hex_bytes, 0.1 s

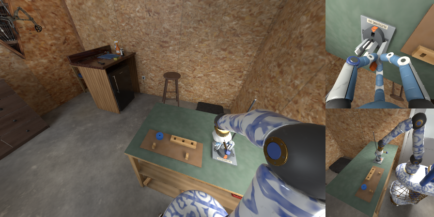R 351 578 375, 34 92 20, -80 18 57, 10, tips 0 -14 146, 9 5 144, -13 7 146. Base. Camera 1558, 0 64 77, 100 0 0

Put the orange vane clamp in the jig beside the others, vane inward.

7FF7A78097AD7D872EFFF800800800800800800800800800800800800
